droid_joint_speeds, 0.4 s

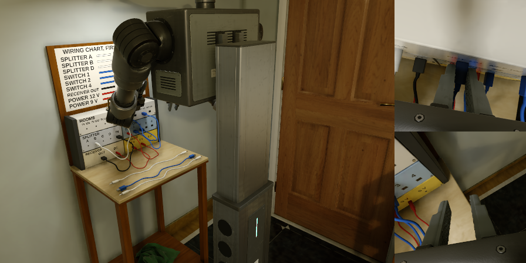R joints 13 10 -10 117 -35 -99 -117, 534 -253 225, 54 -19 -82, -34 -94 0, 27. L joints 41 -9 -44 71 -15 -84 -121, 638 -44 209, 50 0 -87, -1 -100 0, 15. Torso joints 921. Base. Camera -638 748 656, 66 -67 -35, -72 -70 -3

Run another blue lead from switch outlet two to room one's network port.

[0.00, 0.00, 0.00, 0.00, 0.00, 0.00, 0.00, 0.76, 0.00, 0.00, 0.00, 0.00, 0.00, 0.00, 0.00, 0.76, 0.000, 0.000, 0.000, 0.000]
